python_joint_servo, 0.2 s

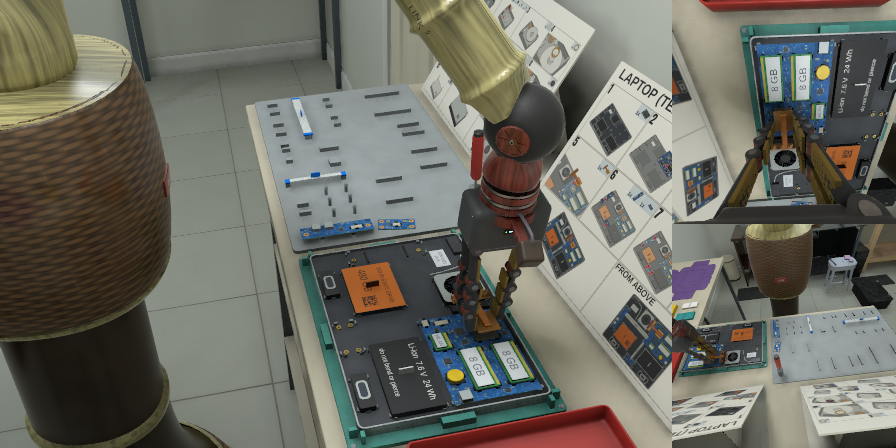R joints 28 47 36 58 7 45 -129, 619 -292 905, -5 12 -99, -99 -9 4, 29. Torso joints 411. Camera 384 -1005 1539, 6 82 -56, 99 -10 -5
arm.servo_j([0.497, 0.813, 0.635, 1.020, 0.119, 0.779, -2.249])
arm.gripper.move(0.029)
torso.move(0.411)

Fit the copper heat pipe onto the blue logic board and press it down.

arm.servo_j([0.495, 0.809, 0.636, 1.023, 0.120, 0.778, -2.246])
arm.gripper.move(0.025)
